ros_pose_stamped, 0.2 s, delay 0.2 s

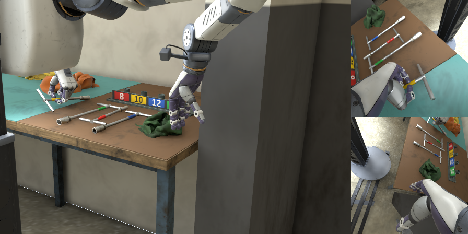R 286 -328 102, -13 -37 -92, 35 85 -39, 96, tips 15 -12 123, 21 106 124, 4 106 125, -13 107 122, -28 104 102. L 434 299 24, -16 39 -91, 6 92 38, 0, tips 17 -36 105, 19 -54 108, 6 -45 62, -10 -42 56, -22 -41 51. Camera -650 -815 439, 83 47 -29, 50 -87 3
right_pose: {position: {x: 0.2864, y: -0.3275, z: 0.1019}, orientation: {x: -0.189, y: -0.962, z: 0.196, w: 0.029}}
right_gripper: {position: 0.0960}
right_thumb: {thumb_x: 0.0149, thumb_y: -0.0121, thumb_z: 0.1230}
right_index: {index_x: 0.0211, index_y: 0.1057, index_z: 0.1242}
right_middle: {middle_x: 0.0040, middle_y: 0.1063, middle_z: 0.1253}
right_ring: {ring_x: -0.0125, ring_y: 0.1067, ring_z: 0.1216}
right_little: {little_x: -0.0281, little_y: 0.1044, little_z: 0.1022}
left_pose: {position: {x: 0.4338, y: 0.2987, z: 0.0245}, orientation: {x: -0.014, y: -0.976, z: -0.197, w: 0.087}}
left_gripper: {position: 0.0000}
left_thumb: {thumb_x: 0.0175, thumb_y: -0.0363, thumb_z: 0.1053}
left_index: {index_x: 0.0189, index_y: -0.0537, index_z: 0.1078}
left_middle: {middle_x: 0.0062, middle_y: -0.0449, middle_z: 0.0625}
left_ring: {ring_x: -0.0104, ring_y: -0.0420, ring_z: 0.0563}
left_little: {little_x: -0.0217, little_y: -0.0411, little_z: 0.0509}

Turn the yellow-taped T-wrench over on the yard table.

right_pose: {position: {x: 0.2864, y: -0.3275, z: 0.1019}, orientation: {x: -0.190, y: -0.962, z: 0.196, w: 0.029}}
right_thumb: {thumb_x: 0.0149, thumb_y: -0.0120, thumb_z: 0.1231}
right_ring: {ring_x: -0.0126, ring_y: 0.1067, ring_z: 0.1216}
left_pose: {position: {x: 0.4367, y: 0.3119, z: 0.0328}, orientation: {x: -0.068, y: -0.936, z: -0.333, w: 0.092}}
left_thumb: {thumb_x: 0.0197, thumb_y: -0.0531, thumb_z: 0.0959}
left_index: {index_x: 0.0228, index_y: -0.0368, index_z: 0.0948}
left_middle: {middle_x: 0.0062, middle_y: -0.0446, middle_z: 0.0626}
left_ring: {ring_x: -0.0104, ring_y: -0.0418, ring_z: 0.0567}
left_little: {little_x: -0.0213, little_y: -0.0411, little_z: 0.0507}
